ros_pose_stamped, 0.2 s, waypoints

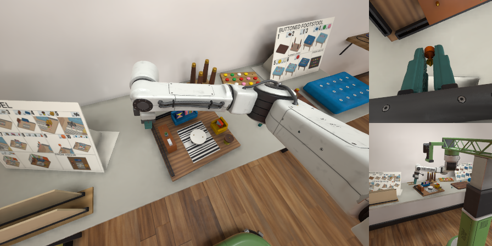R 827 217 107, 2 20 -98, -99 12 0, 14. Base. Head -20 57. Camera 508 171 559, 51 -18 -84, -34 -94 0
pose: {position: {x: 0.8268, y: 0.2173, z: 0.1066}, orientation: {x: -0.661, y: 0.743, z: 0.067, w: 0.076}}
gripper: {position: 0.0142}
base: {forward: 0.0000, left: 0.0000, turn_left: 0.000}
head: {pan: -0.350, tilt: 1.002}

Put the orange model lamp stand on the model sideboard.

pose: {position: {x: 0.8086, y: 0.1815, z: 0.1142}, orientation: {x: -0.670, y: 0.735, z: 0.070, w: 0.074}}
gripper: {position: 0.0044}
base: {forward: 0.0001, left: 0.0000, turn_left: 0.000}
head: {pan: -0.345, tilt: 1.002}
